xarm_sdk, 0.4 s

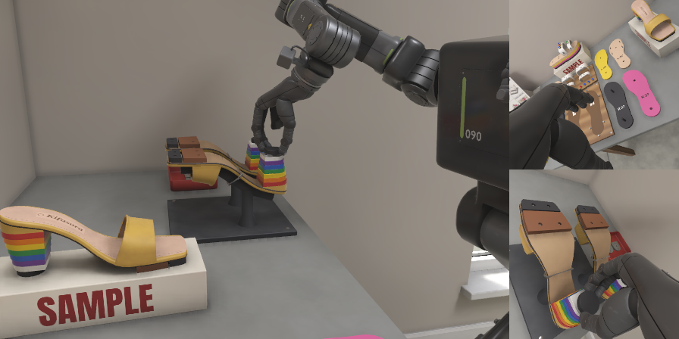R 405 -217 167, 2 -2 -100, 49 -87 3, 27, tips 15 23 125, 25 65 126, 6 66 125, -10 43 56, -22 42 51. L 325 265 315, 0 0 -100, -100 0 0, 96, tips 15 12 123, 21 -106 124, 4 -106 125, -13 -107 122, -28 -104 102. Base. Camera 708 535 343, -32 -91 -27, -94 33 1
right.set_servo_cartesian([404.9, -217.3, 167.1, 178.4, -0.6, 29.1])
right.set_gripper_position(243)
right.move_thumb(14.6, 23.2, 124.5)
right.move_index(24.5, 65.4, 126.2)
right.move_middle(5.6, 65.9, 125.4)
right.move_ring(-10.1, 42.7, 56.2)
right.move_little(-22.2, 42.0, 51.2)
left.set_servo_cartesian([325.4, 265.1, 315.3, 179.9, 0.0, -90.0])
left.set_gripper_position(850)
left.move_thumb(15.1, 12.0, 123.1)
left.move_index(21.1, -105.7, 124.2)
left.move_middle(4.0, -106.2, 125.3)
left.move_ring(-12.5, -106.9, 121.5)
left.move_little(-28.1, -104.4, 102.2)
base.move(0.0, 0.0, 0.0)

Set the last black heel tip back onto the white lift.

right.set_servo_cartesian([404.8, -216.8, 169.6, 178.6, 0.0, 28.3])
right.set_gripper_position(110)
right.move_thumb(17.5, 35.9, 122.2)
right.move_index(23.0, 56.9, 123.9)
right.move_middle(5.5, 59.5, 123.2)
right.move_ring(-10.2, 42.9, 56.0)
right.move_little(-21.6, 41.8, 51.6)
left.set_servo_cartesian([325.5, 264.5, 315.2, 179.9, 0.0, -90.0])
base.move(-0.1, 0.1, 0.0)
